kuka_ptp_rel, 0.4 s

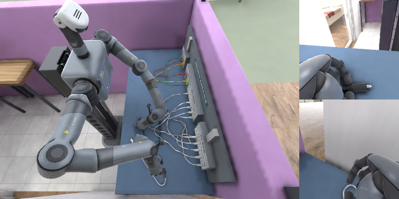R joints 91 111 -121 119 -135 55 -39, 443 -482 143, 40 11 -91, 9 -99 -8, 6, tips 17 31 108, 25 62 109, 6 44 75, -13 40 66. L joints 66 -8 -97 40 -62 78 96, 297 -161 -2, -20 37 -91, 80 60 7, 6, tips 18 -31 107, 25 -62 109, 6 -44 75, -13 -40 67. Torso joints 756. Base. Camera 403 -569 984, -3 53 -85, 100 -1 -4

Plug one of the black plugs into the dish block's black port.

R: GRIP(5.8)
L: PTP_REL {A1 -0.01, A2 0.07, A3 -0.01, A4 0.10, A5 -0.02, A6 -0.03, A7 0.02}
L: GRIP(0.1)
L: SET_thumb({thumb_x -0.7, thumb_y -3.8, thumb_z 0.0})
L: SET_index({index_x -0.1, index_y 4.9, index_z 0.0})
